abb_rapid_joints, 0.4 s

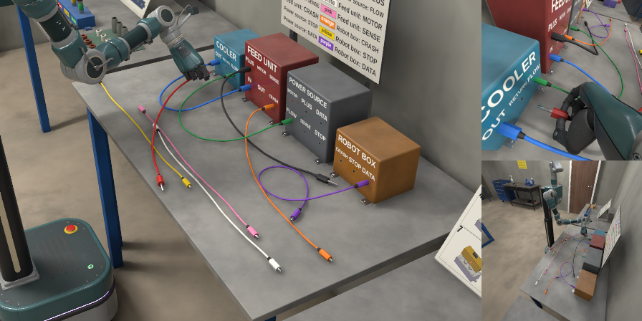R joints 20 -1 -25 79 150 91 -58, 582 -100 38, 42 10 -90, 1 -99 -11, 4, tips 17 34 106, 18 60 108, 6 45 63, -10 43 56, -22 42 51. Torso joints 808. Base. Camera -222 -1772 989, 40 72 -57, 87 -49 0
MoveAbsJ [20.3,-1.2,-25.4,78.9,149.7,91.2,-58.4], vmax, fine, tool0;
g_MoveTo 3.6;
Set_thumb [17.4,33.9,106.4];
Set_index [18.4,59.8,108.5];
Set_middle [6.5,45.1,62.7];
Set_ring [-9.9,43.0,55.8];
Set_little [-22.0,42.3,50.9];
Set_torso [807.9];
Set_base [0.0,0.0,0.0];

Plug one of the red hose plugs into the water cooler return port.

MoveAbsJ [26.6,-1.6,-26.0,71.4,153.4,92.5,-57.3], vmax, fine, tool0;
g_MoveTo 0.0;
Set_thumb [20.7,57.4,90.6];
Set_index [23.2,35.8,91.3];
Set_middle [6.5,44.3,63.2];
Set_ring [-10.2,42.4,56.1];
Set_little [-21.5,41.9,51.2];
Set_base [0.1,0.0,0.0];
